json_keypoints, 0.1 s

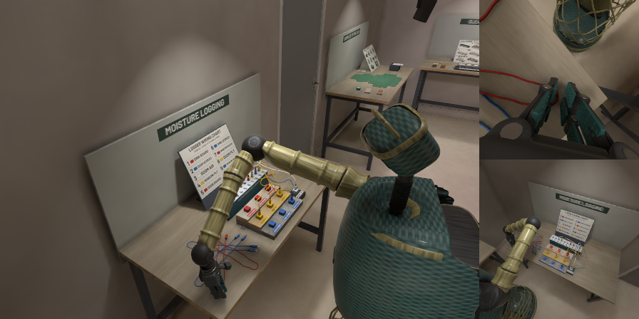R 624 87 33, -20 -5 -98, -29 96 1, 17. Base. Camera 228 808 1166, 31 -80 -52, -94 -33 -5
{"arm": {"points": [648.2, 92.7, 150.5, 629.2, 69.0, 33.0, 618.6, 104.0, 33.4]}, "base": [0.0, 0.0, 0.000]}

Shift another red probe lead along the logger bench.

{"arm": {"points": [648.2, 92.4, 140.4, 629.4, 68.8, 22.8, 618.7, 103.8, 23.2]}}
